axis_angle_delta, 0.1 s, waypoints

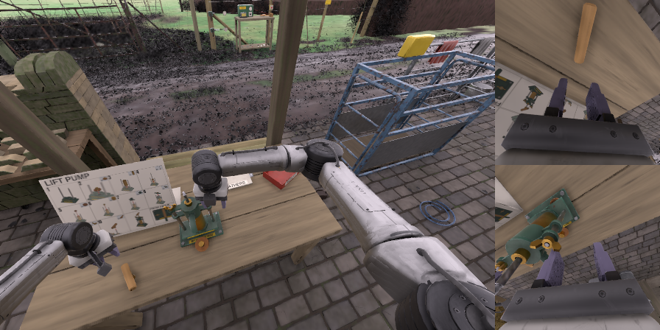R 517 -170 1007, 1 0 -100, -67 -75 0, 50. L 658 188 885, 0 0 -100, -2 100 0, 34. Base. Camera 220 -52 1519, 50 -45 -74, -66 -75 0

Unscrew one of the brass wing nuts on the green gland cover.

right position: 2.0 -2.7 0.0; rotation: -0.09 0.36 -0.93 0.8; gripper: 5.0
left position: -0.1 -0.1 -0.1; rotation: 0.16 0.96 0.23 0.1
base: 0.0 0.0 0.0
